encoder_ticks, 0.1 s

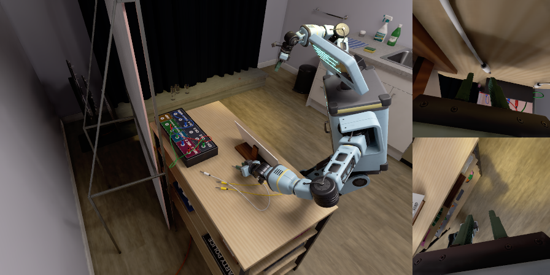R joints 15 131 20 111 -57 71 -150, 443 -371 360, 25 0 -97, 1 -100 1, 33. L joints 84 67 -88 103 90 -14 161, 552 278 39, 60 -56 -57, 68 73 0, 33. Torso joints 441. Base. Camera 492 1233 1086, 20 -72 -66, -96 -27 0
2219,3533,2274,3311,1403,2858,340,33,2998,2814,1043,3215,3068,1890,3879,33,441,0,0,2048

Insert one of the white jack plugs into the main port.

2219,3533,2274,3311,1403,2858,340,33,2997,2811,1038,3217,2986,1899,3969,40,441,0,0,2048
